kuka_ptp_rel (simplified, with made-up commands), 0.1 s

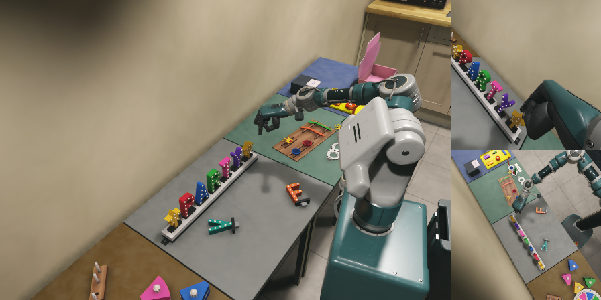R joints 40 106 -68 88 -9 29 104, 443 -558 206, 32 14 -94, 93 13 33, 0, tips 21 44 80, 17 46 124, 6 44 75, -10 40 66, -23 38 60. Torso joints 680. Base. Camera 125 501 1045, 31 -70 -64, -93 -38 -4

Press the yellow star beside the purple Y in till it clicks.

END
